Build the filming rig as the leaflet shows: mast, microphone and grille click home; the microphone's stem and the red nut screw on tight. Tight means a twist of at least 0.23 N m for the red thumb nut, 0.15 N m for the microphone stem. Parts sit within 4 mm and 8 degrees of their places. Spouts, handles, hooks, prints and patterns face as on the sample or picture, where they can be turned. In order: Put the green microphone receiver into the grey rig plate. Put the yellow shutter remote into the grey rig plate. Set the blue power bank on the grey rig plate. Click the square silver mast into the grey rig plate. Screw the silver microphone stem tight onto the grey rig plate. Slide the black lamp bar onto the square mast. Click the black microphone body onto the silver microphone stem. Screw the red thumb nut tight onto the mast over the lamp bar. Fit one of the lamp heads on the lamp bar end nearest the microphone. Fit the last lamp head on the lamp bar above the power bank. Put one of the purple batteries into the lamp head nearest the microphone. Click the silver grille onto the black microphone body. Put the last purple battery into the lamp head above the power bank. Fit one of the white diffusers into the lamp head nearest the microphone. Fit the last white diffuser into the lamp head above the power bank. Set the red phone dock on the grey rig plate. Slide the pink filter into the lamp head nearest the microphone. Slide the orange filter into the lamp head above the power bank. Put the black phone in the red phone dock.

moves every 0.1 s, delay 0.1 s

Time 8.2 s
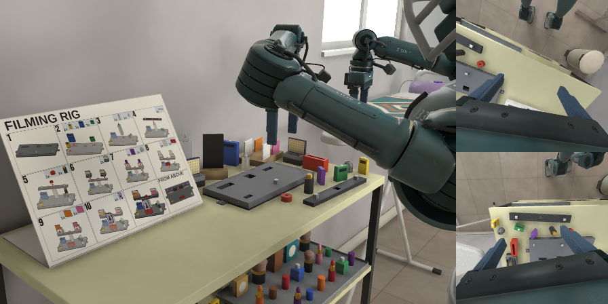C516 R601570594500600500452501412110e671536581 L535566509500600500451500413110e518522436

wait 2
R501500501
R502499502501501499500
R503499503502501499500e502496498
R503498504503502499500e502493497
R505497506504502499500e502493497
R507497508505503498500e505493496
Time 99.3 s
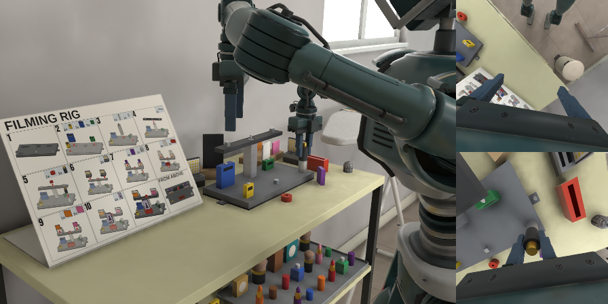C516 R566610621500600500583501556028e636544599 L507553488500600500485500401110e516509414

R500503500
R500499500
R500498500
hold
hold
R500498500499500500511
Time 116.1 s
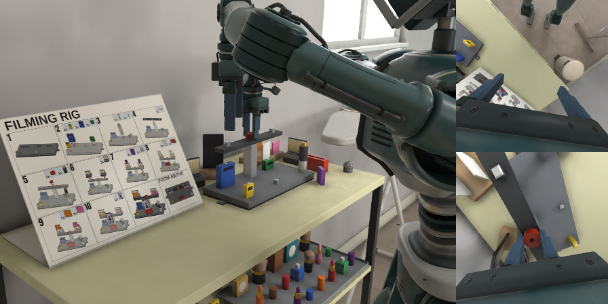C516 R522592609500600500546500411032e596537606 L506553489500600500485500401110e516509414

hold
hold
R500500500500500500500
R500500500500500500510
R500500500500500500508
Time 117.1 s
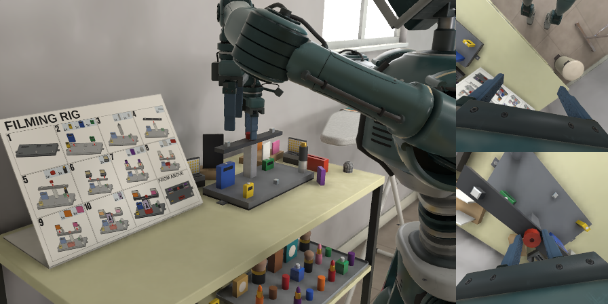C516 R522592609500600500532500405040e597537606 L506553489500600500485500401110e516509414

R500500499500447500500
R500501499500444500500
R500500500500444500500
R500500501500444500500
R500500501500444500500
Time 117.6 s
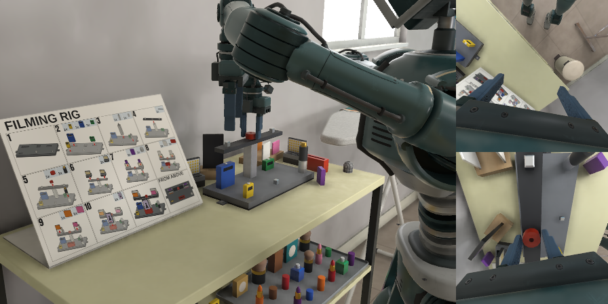C516 R522592609500600500596500471040e597537606 L506553489500600500485500401110e516509414

R500500500500444500500
R500500500500444500500e500497500 Le501500500
R500500500500445500500
R500499500499445500500
R500500500499444500500
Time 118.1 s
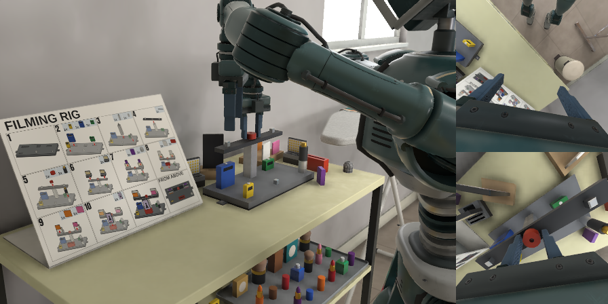C516 R522592609500600500576500564040e597537606 L506553489500600500485500401110e516509414

R500501500500444500500
R500500500500444500500
R500500500500444500500
R500500500500444500500
R500500500500444501500e501497499
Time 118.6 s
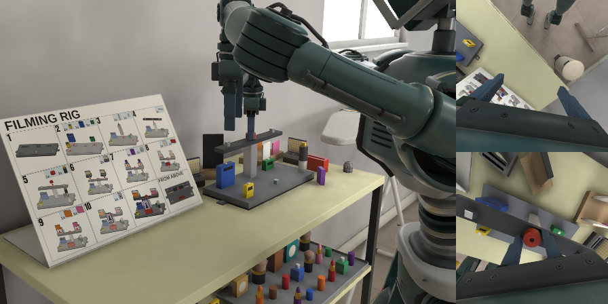C516 R522592609501600500496500600040e596537606 L506553489500600500485500401110e516509414

R500500500500445500500
R500500500500445500500
R500500500500444500500
R500500500499444500500
R500500500500444500500
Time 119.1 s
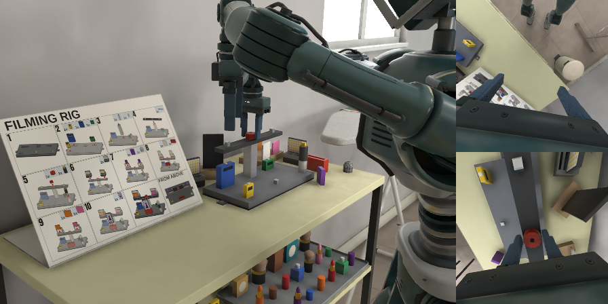C516 R522592609500600500409500542040e597537606 L506553489500600500485500401110e516509414

R500500500500444500500
R500500500500444500500
R500500500500445500500
R500500500500445500500e499498499
R500500500500444500500
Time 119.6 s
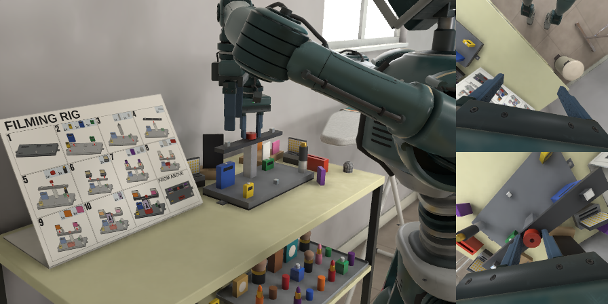C516 R522592609500600500416500446040e597537606 L506553489500600500485500401110e516508414

R500500500500448500500
R500500500500466500500
hold
hold
R500500500500500500486
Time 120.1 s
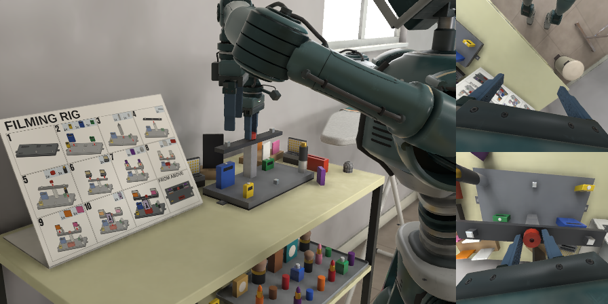C516 R522592609500600500461500408040e597537606 L506553489500600500485500401110e516508414

hold
hold
hold
R500500500500504500500
R500500500500523500493
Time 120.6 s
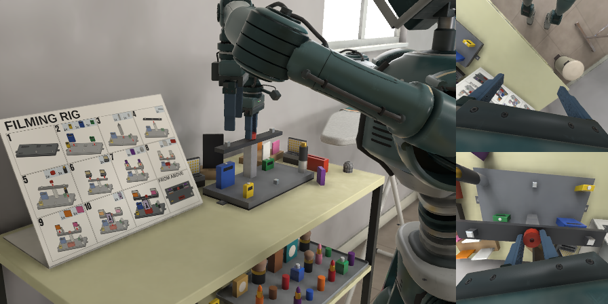C516 R522592609500600500461500408032e597537606 L506553489500600500485500401110e516508414

R500500500500543500504
R500500500500553500500
R500500500500555500500e499498499
R500500500500556500500
R500500500500556500500
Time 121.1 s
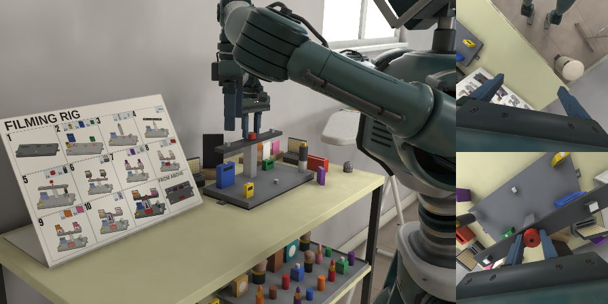C516 R522592609500600500407500464032e597537606 L506553489500600500485500401110e516508414

R500500500500556500500
R500500500500556500500
R500500500500556500500
R500500500500556500500
R500500500500556500500e500497500 Le501500500
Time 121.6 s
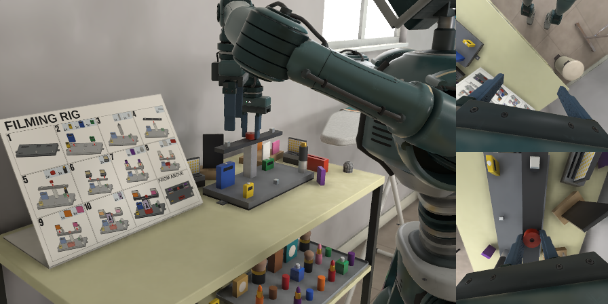C516 R522592609500600500420500560032e597538606 L506553489500600500485500401110e516508414

R500500500500556500500
R500500500500556500500
R500501500500555500500
R501501500500555500500
R501501500500556500500
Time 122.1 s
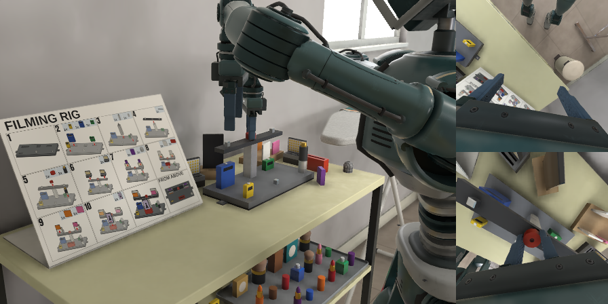C516 R522592609500600500497500600032e597537606 L506553489500600500485500401110e517508414

R500501500500556500500
R500501500500556500500e500498499
R500501499500556500500
R500501499500556500500
R500501499500556500500
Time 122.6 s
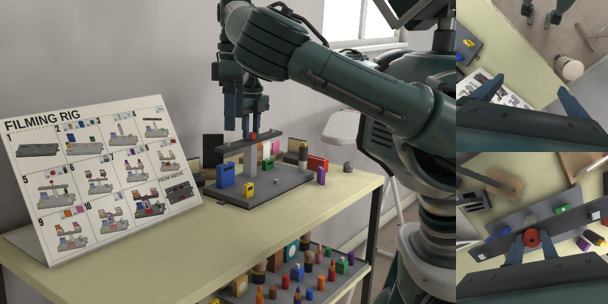C516 R522592609500600500588500548032e597537606 L506553489500600500485500401110e517508414

R500501500500556500500
R500501500500556500500
R500501499500555500500
R500501499500555500500e500498499
R500501499500556500500
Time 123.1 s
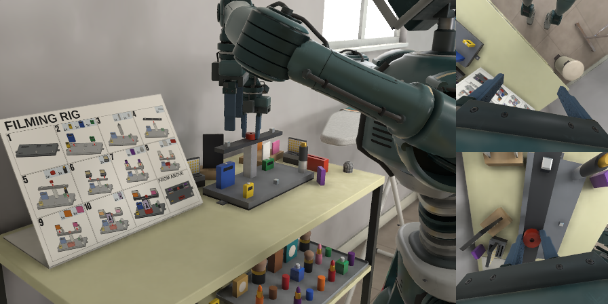C516 R522592609500600500588500452032e597537606 L506553489500600500485500401110e517508414

R500501499500556500500
R500501500500552500500
R500501500500533500500
R500501500500513500500
hold
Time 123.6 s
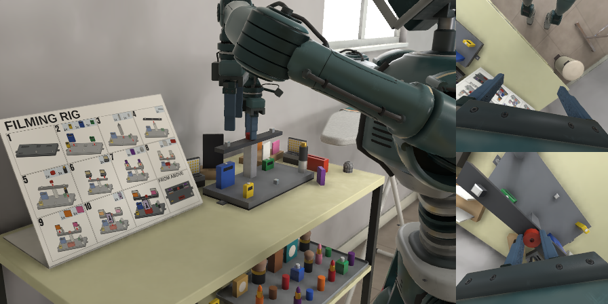C516 R522592609500600500527500404032e597537606 L506553489500600500485500401110e517508414

hold
R500501500500500500510
R500501500500500500509
hold
hold
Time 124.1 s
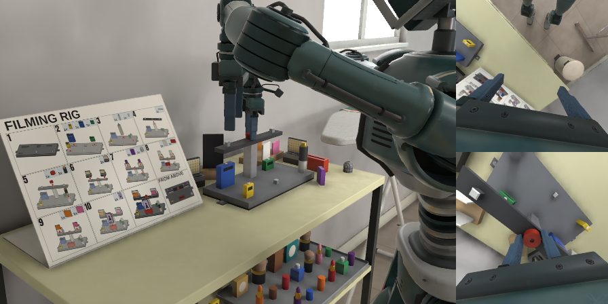C516 R522592609500600500526500403041e597537606 L506553489500600500485500401110e517508414

R500499500500496500500
R500499500500478500500
R500500500500457500500
R500500500500446500500e500498499
R500500500500445500500
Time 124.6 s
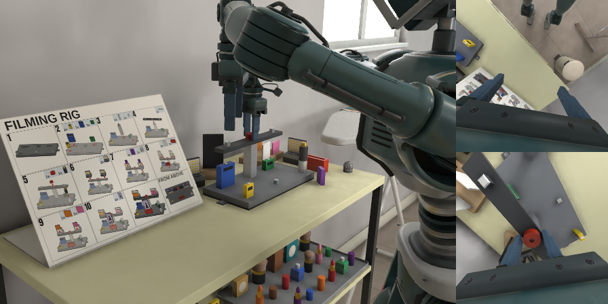C516 R522592609500600500562500422041e597537606 L506553489500600500485500401110e517508414

R499499500500444500500
R500500500500444500500
R500500500500444500500
R500500500500445500500
R500500500500444500500
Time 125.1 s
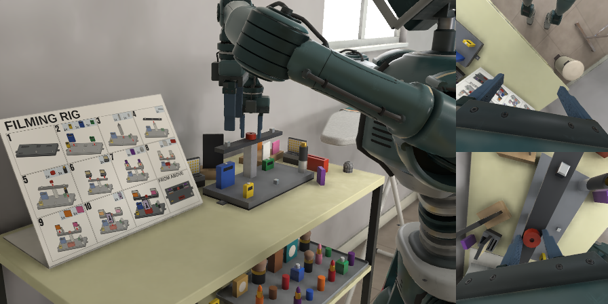C516 R522592609500600500599500510041e597537606 L506553489500600500485500401110e517508414

R500500500500444500500e500498499
R500501500500444500500
R500500500500444500500
R500500500500444500500
R500500500499444500500
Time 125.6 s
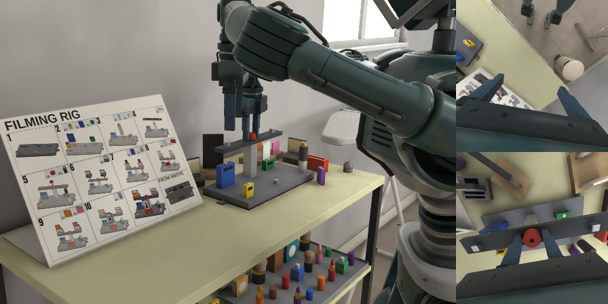C516 R522592609500600500545500589041e597537606 L506553489500600500485500401110e517508414

R500500500499445500500
R500500500500445500500e500498499
R500500500500444500500
R500500499500444501500
R500500500500444500500
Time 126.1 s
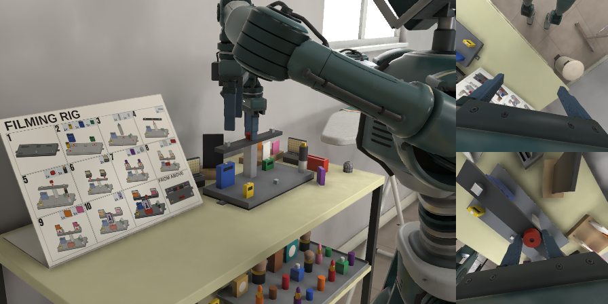C516 R522592609501600500449500586041e597537606 L506553489500600500485500401110e517508414

R500500500500444500500
R500500500500444500500
R500500500500444500500
R500500500500445500500e499497499
R500500500500445500500
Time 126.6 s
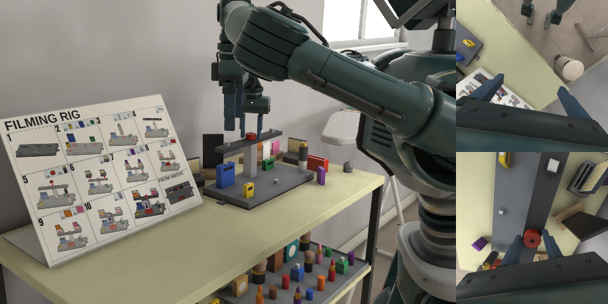C516 R522592609500600500401500513041e597538606 L506553489500600500485500401110e517508414

R500500500500444500500
R500500500500444500500
R500500500500444500500
R500500501500448500500
R500500500500467500500
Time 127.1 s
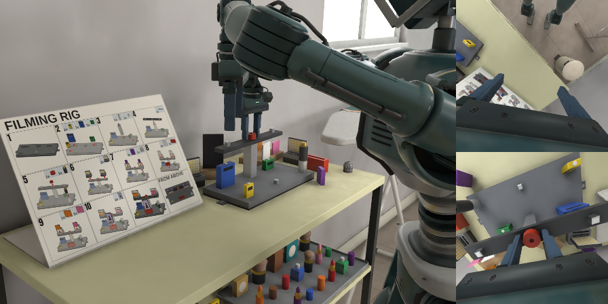C516 R522592609500600500443500418041e597537606 L506553489500600500485500401110e516508414

R500500500500487500500
hold
R500500500500500500485
hold
hold
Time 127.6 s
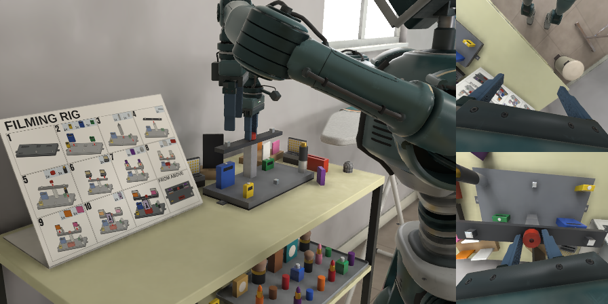C516 R522592609500600500461500408036e597537606 L506553489500600500485500401110e516508414

R500500500
R500500500500504500500
R500500500500522500494
R500500500500543500500
R500500500500554500500
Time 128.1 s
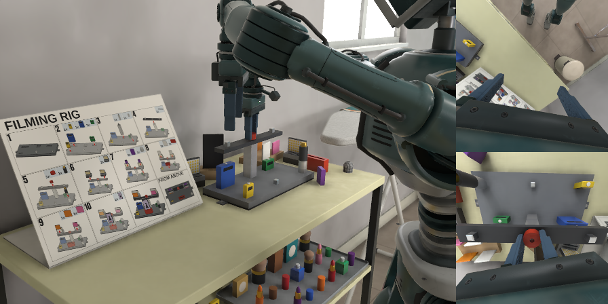C516 R522592609500600500443500418031e597538606 L506553489500600500485500401110e516508414

R500500500500555500500e499497500 Le501500500
R500500500500555500500
R500500500500556500500
R500500500500556500500
R500500500500556500500
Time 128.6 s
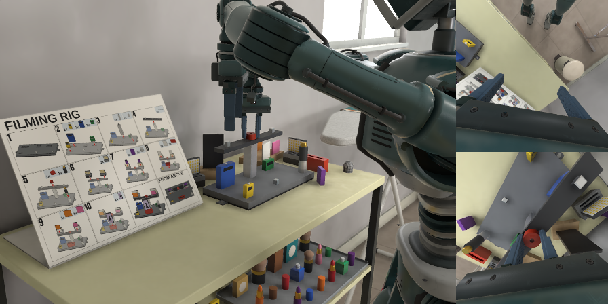C516 R522592609500600500400500493031e597537606 L506553489500600500485500401110e517508414

R500500500500556500500
R500500500500556500500
R501500500500556500500
R501500500500556500500e500497499
R501500500500556500500 Le498505500
